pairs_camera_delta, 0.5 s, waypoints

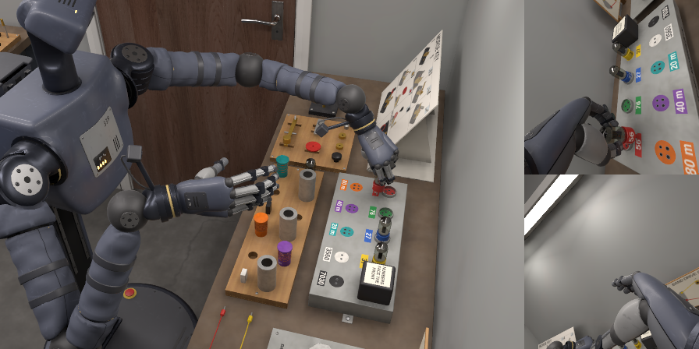R -29 -13 1040, 63 -41 66, 77 17 -62, 96, tips 15 -12 123, 21 106 124, 4 106 125, -13 107 122, -28 104 102. L 308 4 1492, 30 61 73, -39 -62 68, 22, tips 15 -28 124, 23 -66 125, 6 -65 125, -10 -43 56, -22 -42 51. Base. Camera 1072, 0 -74 -67

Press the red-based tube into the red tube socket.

R: position x=+0 y=+0 z=+0 rotation rx=+0.0 ry=+0.0 rz=-0.1 | L: position x=+32 y=-6 z=+6 rotation rx=-0.1 ry=-2.6 rz=-2.6 grip=-15 thumb thumb_x=+2 thumb_y=-19 thumb_z=-6 index index_x=-1 index_y=+9 index_z=-3 middle middle_x=+0 middle_y=+8 middle_z=-3 ring ring_x=+0 ring_y=+0 ring_z=+0 little little_x=+0 little_y=+0 little_z=+0 | base forward=+0 left=+0 turn_left=+0.0
